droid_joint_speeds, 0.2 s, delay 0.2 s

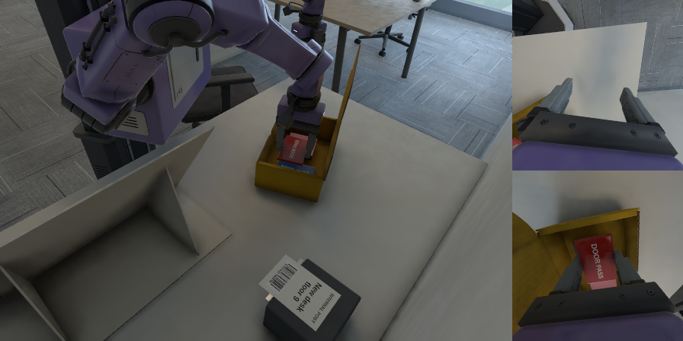R joints 142 18 44 115 -29 -65 -7, 414 -72 92, 0 0 -100, -100 8 0, 59. L joints 150 78 40 129 -40 -110 37, 380 302 123, 0 0 -100, 71 71 0, 88. Torso joints 647. Base. Camera 442 -681 596, -13 70 -70, 97 24 5

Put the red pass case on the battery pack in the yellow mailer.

[-0.16, -0.03, -0.04, 0.01, -0.23, 0.15, 0.07, 0.48, -0.01, -0.01, 0.00, 0.00, -0.01, 0.01, 0.00, 0.07, 0.002, 0.000, 0.000, 0.00]
